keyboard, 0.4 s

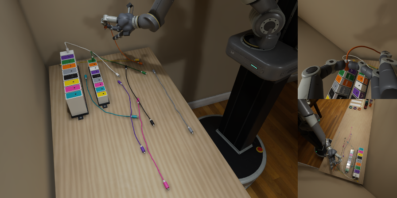R -231 538 1105, -91 24 33, 40 73 56, 5, tips 0 -17 157, 30 104 173, 0 11 159, -30 104 173. Base. Camera 813, 0 70 71, 100 0 0

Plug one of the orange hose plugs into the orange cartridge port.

> a22 f56 s13 i12 q1 j3 x5
